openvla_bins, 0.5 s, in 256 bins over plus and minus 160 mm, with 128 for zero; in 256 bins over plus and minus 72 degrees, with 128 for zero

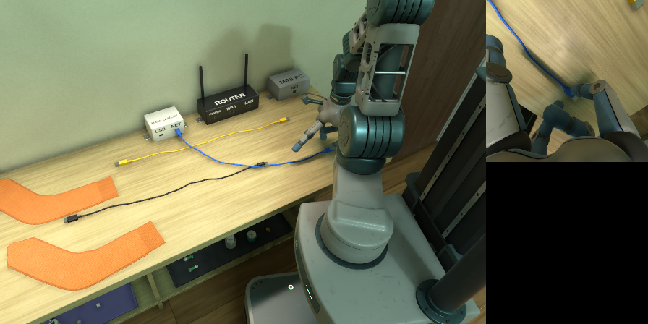R 270 -68 1108, -3 69 73, 89 -32 33, 84, tips 0 -126 136, 22 0 158, 0 -23 98, -22 0 157. Base. Camera 1551, 2 -69 -73

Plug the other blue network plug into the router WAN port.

132 134 134 128 129 129 133 128 128 128 128 128 128 128 128 128 128 128 128 128 128 128
